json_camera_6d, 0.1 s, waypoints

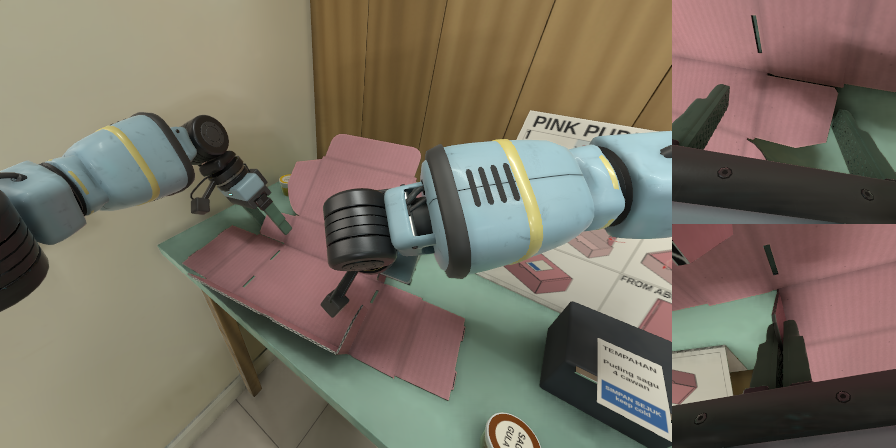R 84 70 477, 29 30 91, -88 -29 38, 2. L -135 -1 597, 47 68 56, -65 -16 74, 93. Base. Head 0 38. Camera 407, 0 -79 -62
{"right": {"position": [0.084, 0.070, 0.477], "rotation": [-0.377, 0.909, -0.177, -0.879, -0.291, 0.377], "gripper": 0.002}, "left": {"position": [-0.135, -0.001, 0.597], "rotation": [-0.596, 0.714, -0.369, -0.650, -0.158, 0.744], "gripper": 0.093}, "base": [0.000, 0.000, 0.000], "head": [-0.004, 0.663]}

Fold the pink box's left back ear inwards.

{"right": {"position": [0.084, 0.070, 0.477], "rotation": [-0.374, 0.912, -0.171, -0.878, -0.289, 0.380], "gripper": 0.000}, "left": {"position": [-0.132, 0.000, 0.589], "rotation": [-0.600, 0.711, -0.367, -0.648, -0.163, 0.744], "gripper": 0.087}, "base": [-0.001, 0.000, 0.000], "head": [-0.004, 0.663]}
